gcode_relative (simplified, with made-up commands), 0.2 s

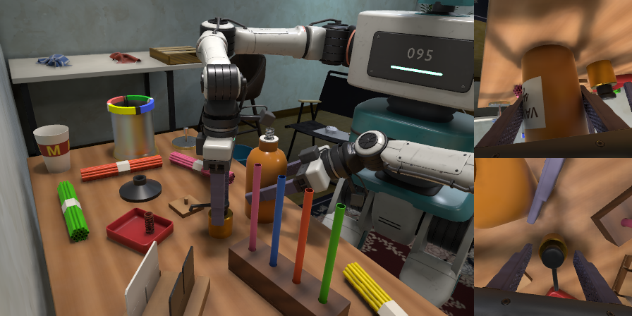R 499 -205 61, 0 0 -100, 78 63 0, 72. L 384 -196 65, 31 -79 -53, 93 36 0, 86. Base. Camera 922 221 463, -67 -61 -43, -69 73 3

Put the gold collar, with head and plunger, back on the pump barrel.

T1 G91 G1 X0.2 Y-0.3 Z-21.2
T2 G91 G1 X0.0 Y0.0 Z0.0 A0.0 B0.0 C0.0 S76.3
